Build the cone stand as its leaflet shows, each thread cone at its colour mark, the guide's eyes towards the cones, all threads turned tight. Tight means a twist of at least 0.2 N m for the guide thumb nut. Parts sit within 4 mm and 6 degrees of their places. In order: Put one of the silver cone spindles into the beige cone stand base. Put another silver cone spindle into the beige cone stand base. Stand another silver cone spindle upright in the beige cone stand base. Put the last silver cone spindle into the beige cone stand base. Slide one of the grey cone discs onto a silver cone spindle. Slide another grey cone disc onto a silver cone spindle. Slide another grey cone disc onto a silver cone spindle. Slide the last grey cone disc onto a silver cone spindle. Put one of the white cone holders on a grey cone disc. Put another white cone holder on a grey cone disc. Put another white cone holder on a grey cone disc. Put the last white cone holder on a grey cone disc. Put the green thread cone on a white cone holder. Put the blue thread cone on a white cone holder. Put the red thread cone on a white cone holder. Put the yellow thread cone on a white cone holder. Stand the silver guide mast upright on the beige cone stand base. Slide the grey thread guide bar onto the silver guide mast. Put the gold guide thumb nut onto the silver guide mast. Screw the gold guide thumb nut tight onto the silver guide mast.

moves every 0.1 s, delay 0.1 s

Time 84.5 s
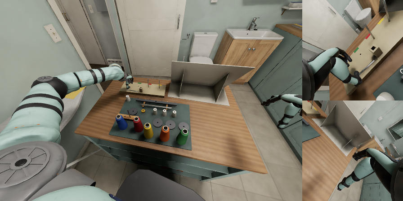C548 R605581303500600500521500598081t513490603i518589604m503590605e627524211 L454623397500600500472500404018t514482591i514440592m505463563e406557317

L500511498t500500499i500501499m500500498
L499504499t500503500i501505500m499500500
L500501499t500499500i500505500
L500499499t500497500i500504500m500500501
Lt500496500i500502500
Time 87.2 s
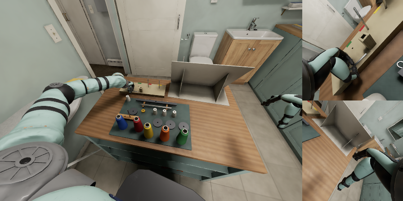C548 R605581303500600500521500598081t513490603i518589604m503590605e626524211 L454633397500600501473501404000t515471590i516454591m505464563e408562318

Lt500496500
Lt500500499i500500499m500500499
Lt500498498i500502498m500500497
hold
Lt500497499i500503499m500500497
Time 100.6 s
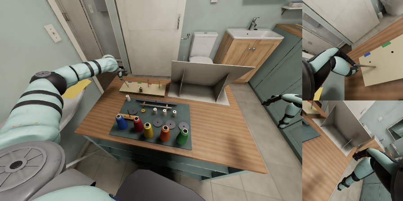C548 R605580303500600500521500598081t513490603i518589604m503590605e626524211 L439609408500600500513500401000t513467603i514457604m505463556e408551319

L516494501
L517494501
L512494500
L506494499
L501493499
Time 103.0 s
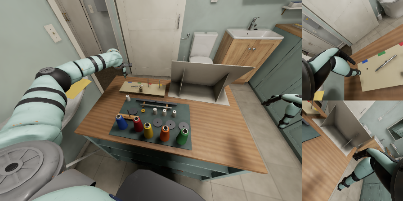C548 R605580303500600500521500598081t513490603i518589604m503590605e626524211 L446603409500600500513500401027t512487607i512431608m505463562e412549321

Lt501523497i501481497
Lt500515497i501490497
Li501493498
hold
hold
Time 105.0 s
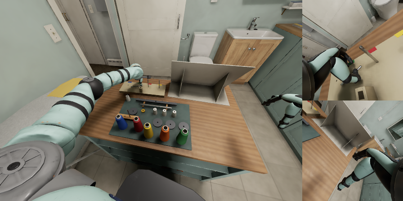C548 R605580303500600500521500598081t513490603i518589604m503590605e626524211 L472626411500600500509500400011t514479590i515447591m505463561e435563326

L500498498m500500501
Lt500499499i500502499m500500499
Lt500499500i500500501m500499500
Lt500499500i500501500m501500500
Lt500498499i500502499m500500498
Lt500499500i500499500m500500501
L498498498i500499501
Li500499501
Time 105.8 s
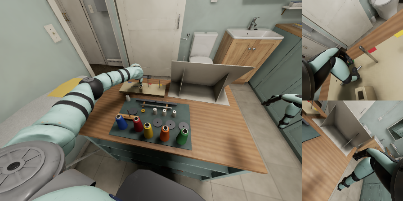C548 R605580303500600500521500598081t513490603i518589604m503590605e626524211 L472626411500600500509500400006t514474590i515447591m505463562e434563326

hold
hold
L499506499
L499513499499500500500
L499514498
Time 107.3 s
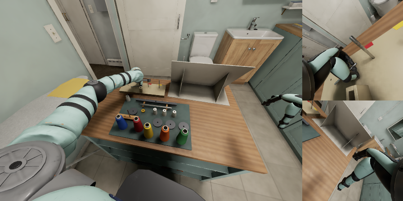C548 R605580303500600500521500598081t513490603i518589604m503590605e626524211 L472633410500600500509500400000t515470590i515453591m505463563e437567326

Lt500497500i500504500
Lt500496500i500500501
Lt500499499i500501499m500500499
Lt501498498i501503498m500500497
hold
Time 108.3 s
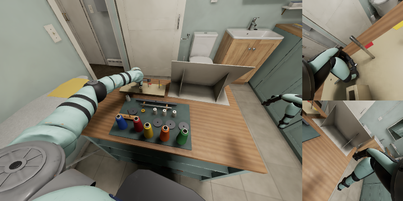C548 R605580303500600500521500598081t513490603i518589604m503590605e626524211 L472633410500600500509500400000t515469590i516455591m505463557e437567326

L499497499501500497500
L499495499501500495500m500499498
L498493498500500493500
L497492498501500492500
L498491498501500491500e489496499
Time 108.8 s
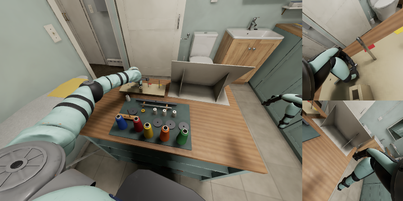C548 R605580303500600500521500598081t513490603i518589604m503590605e626524211 L472631410510599501509500400000t515469590i516455592m505462554e432566325

L498490499501500490500
L497489499501500489500
L497489498501500488500
L496490498501500487500
L495489498501500486500
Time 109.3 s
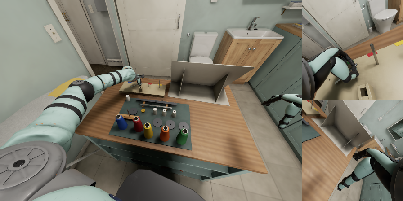C548 R605580303500600500521500598081t513490603i518589604m503590605e626524211 L471626410531595503509500400000t515469590i516455592m505462554e423565323

L495489498501500485500
L494489499501499485500
L493490500502498485500
L493490500502497485500
L492490500502496485500
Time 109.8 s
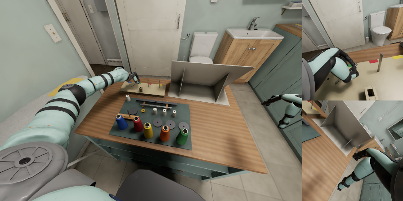C548 R605580303500600500521500598081t513490603i518589604m503590605e626524211 L469620411556582507512500401000t515469590i516455592m505462554e415567320

L491491500502495485500
L491491500502494484500
L490490500503493484500
L488490501504493485500
L487491502504494485500
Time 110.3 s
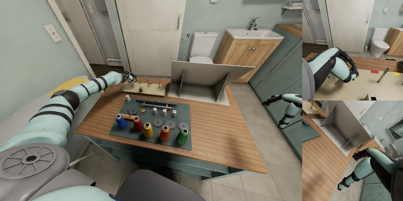C548 R605580303500600500521500598081t513490603i518589604m503590605e626524211 L464615412576562518524499403000t515469590i516455592m505462554e408571315

L486492503504494485500i501504498
L486492503504493486500
L485493503505493487500
L485494503505494487500
L486494502505495487500
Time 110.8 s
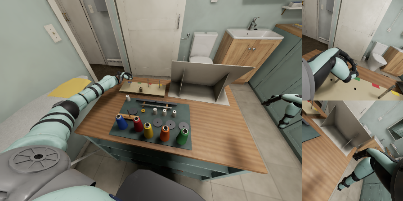C548 R605580303500600500521500598081t513490603i518589604m503590605e626524211 L456611416587538532535499406000t515469590i516455592m505462554e407583309

L487495501505495488500
L488496500505495489500
L489497500505496490500
L490497499504497491500
L492498498504498491500
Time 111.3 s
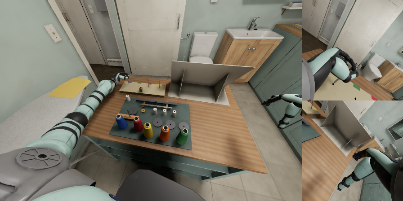C548 R605580303500600500521500598081t513490603i518589604m503590605e626524211 L449609417590517541542499409000t515469590i516455592m505462554e412594305

L493498498504498492500
L494498498504499493500
L495498498503499494500
L496498498502499495500
L497498497502500496500
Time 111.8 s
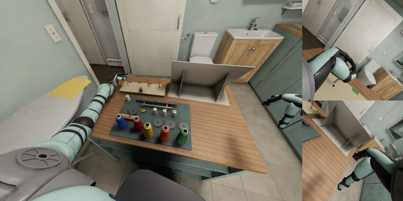C548 R605580303500600500521500598081t513490603i518589604m503590605e626524211 L445609416590503544544499410000t515469590i516455592m505462554e417599303

L498498497502500497500
hold
hold
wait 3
L500497499
hold
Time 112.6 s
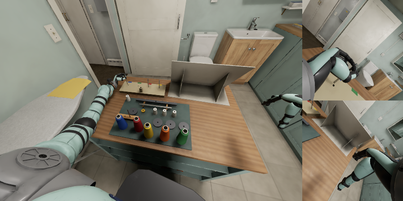C548 R605580303500600500521500598081t513490603i518589604m503590605e626524211 L445608416590500544544499410000t515469590i516455592m505462554e419600303

hold
L500498499
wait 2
L500498499500500499500
L500499499499500498500
L500499499499500498500
L500499499499500498500
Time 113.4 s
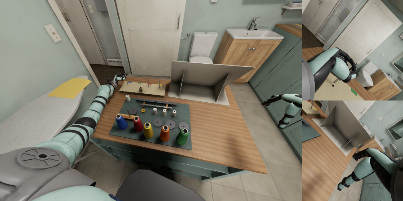C548 R605580303500600500521500598081t513490603i518589604m503590605e626524211 L445609416590499544543498410000t515469590i516455592m505462554e419600304

L500499499499500498500
L500499499499500498500
L499499499499500498500
L499499499499500498500
L500499499499500498500
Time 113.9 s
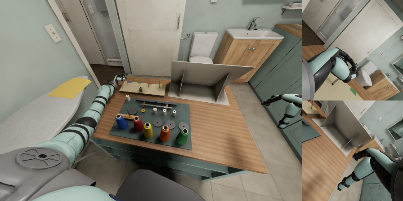C548 R605580303500600500521500598081t513490603i518589604m503590605e626524211 L445609416590496544543494410000t515469590i516455592m505462554e419599304

hold
hold
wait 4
L499499499
L499501498
hold
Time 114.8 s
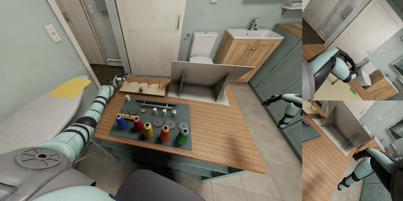C548 R605580303500600500521500598081t513490603i518589604m503590605e626524211 L445609416590495544543493410000t515469590i516455592m505462554e420599304

L500500498
L500501499
L500501499
L500501499
hold
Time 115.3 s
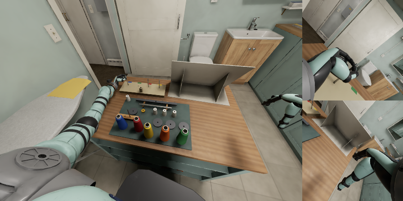C548 R605580303500600500521500598081t513490603i518589604m503590605e626524211 L445611416590495544543493410000t515469590i516455592m505462554e421600304

L500499498
hold
hold
hold
L500500499
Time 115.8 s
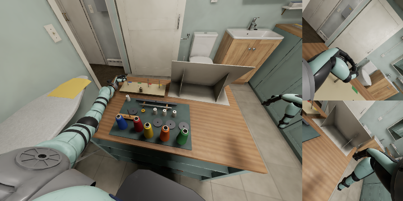C548 R605580303500600500521500598081t513490603i518589604m503590605e626524211 L445612416590495544543493410000t515469590i516455592m505462554e421600304

L500503499
L500505499
L500505499
L500504499
L500503498
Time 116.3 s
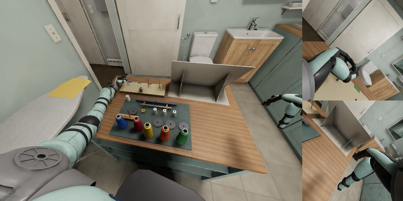C548 R605580303500600500521500598081t513490603i518589604m503590605e626524211 L445615416590495543543493410000t515469590i516455592m505462554e423599306

hold
hold
L500499499t501498500i500503498
Lt500499500i500501499
Lt500501500i500499500
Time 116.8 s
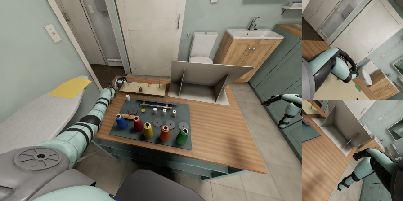C548 R605580303500600500521500598081t513490603i518589604m503590605e626524211 L445616416590495544543493410000t515469591i516455592m505462554e424599306

Li500499500
Lt500502500i500498500
Lt499506500i499492500m500501503
Lt500505500m500501505
Lm500500505
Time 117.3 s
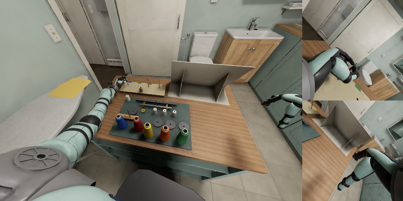C548 R605580303500600500521500598081t513490603i518589604m503590605e626524211 L445616416590495544543493410005t514474590i515448592m505463557e424599306

Lm500500505
hold
hold
L500497499
L500496499m500500501
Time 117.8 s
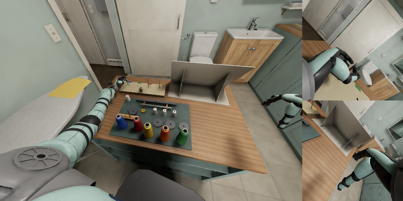C548 R605580303500600500521500598081t513490603i518589604m503590605e626524211 L445616416590495544543493410007t515475590i515447592m505463562e424599306

L499488499
L499481498
L500481497
L500483498
L500490499
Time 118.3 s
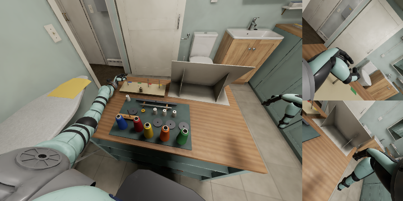C548 R605580303500600500521500598081t513490603i518589604m503590605e626524211 L445608416590496544543493410007t515475590i515447592m505463562e419600304

L500495499
hold
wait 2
Lt500502504i499496505
Lt500512511i498485512
Lt501525513i498473512
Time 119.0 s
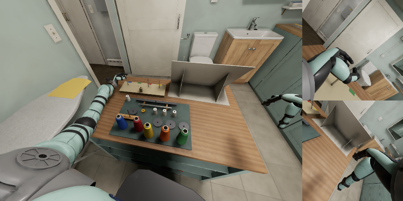C548 R605580303500600500521500598081t513490603i518589604m503590605e626524211 L445607416590496544543493410010t515477593i514444595m505463562e419599304

Lt500526509i499474506
Lt499523502i500481500
Lt497513499
Lt498507499
hold
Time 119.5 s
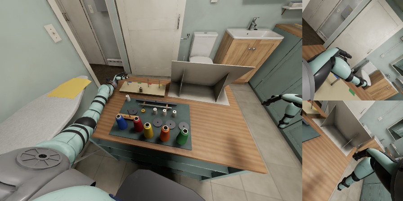C548 R605580303500600500521500598081t513490603i518589604m503590605e626524211 L445607416590495544543493410059t513509604i513411604m505463562e419599304

L500496498t500493501i500502501
L500484494501502503500t500486501i500508501
L501473489502504506500t500485501i500511502e473491494
L502476482503507510500t500489500i500512500
L503485477505510513500t500488500i500512500
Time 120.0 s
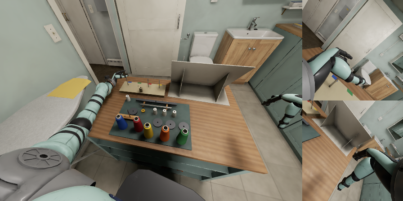C548 R605580303500600500521500598081t513490603i518589604m503590605e626524211 L445601413592501540540497408042t513496605i513421606m505463563e408596300

L504492476505511514500t500487500i500511500
L504495476505511514500t500488500i500512500
L504496476506512514500t500491500i500512500
L504496476506512515500t500492500i500512500
L504496476505511515500t500499499i500504499m500500499
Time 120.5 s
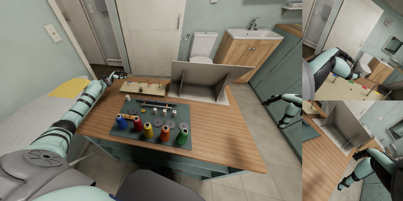C548 R605580303500600500521500598081t513490603i518589604m503590605e627524211 L448598400595523522519515403016t513480605i513440606m505463563e398593295

L504496475505511514500t500493498i501508498m500500497
L504496475505511514500t500497500i500503500m499500500
L505495476505511514500t500498500i500503500
L505496476505512515500t500497499i500504499m500500498
L504496476505512515500t500501500i500499500m500500501
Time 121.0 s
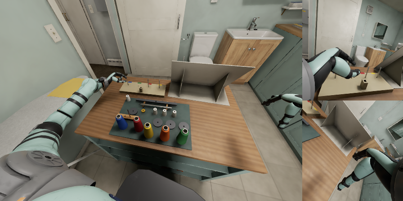C548 R605580303500600500521500598081t513490603i518589604m503590605e627524211 L450598386588548507494526404007t513475604i513447605m505463562e390587290

L505496476506511514500t500498500i500502500m501500500
L505496475506511514500t500501501i500498501m500500502
L505496475505511514500t500499500i500501500
L505496476505511514500t500501500i500499500
L505496476505511515500t500501500
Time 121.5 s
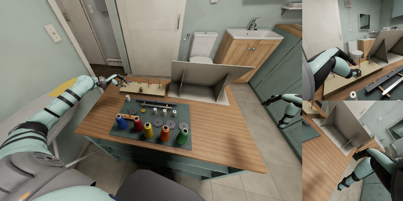C548 R605580303500600500521500598081t513490603i518589604m503590605e627524211 L453597373572570497467530411006t513474604i513448605m505463562e383579287

L505496475505511515500e490477499
L506496475505511514500
L506496475505511514500
L506496475505511514500
L506497475504511514500
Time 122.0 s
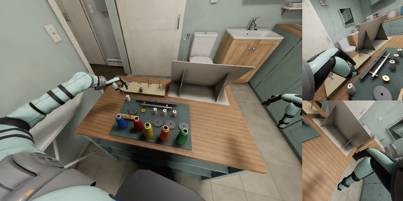C548 R605580303500600500521500598081t513490603i518589604m503590605e627524211 L455597360548587493442526423007t513475604i513447605m505463562e378567286

L506497475504511515500
L505497475505511515500
L505497475505511514500
L506498475505510514500
L506501475504510513500
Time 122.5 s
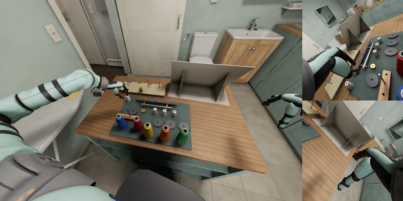C548 R605580303500600500521500598081t513490603i518589604m503590605e627524211 L458597346520598495422513439007t513475604i513447605m505463562e376554286

L506505477504510512500
L504512482503508510500
L502517487502505507500
L501515492501503504500
L501510496
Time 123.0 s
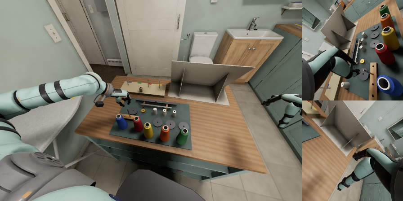C548 R605580303500600500521500598081t513490603i518589604m503590605e626524211 L459603337501600500413500451007t513475604i513447605m505463562e377553288

L500504499500500500500
hold
L500499499
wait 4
L499499499
hold
hold
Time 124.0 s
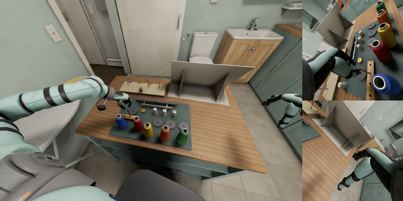C548 R605580303500600500521500598081t513490603i518589604m503590605e627524211 L460606337500600500413500451007t513475604i513447605m505463562e377555288

L499508499
L498516498501500500500
L498516498
L499513499
L500507499
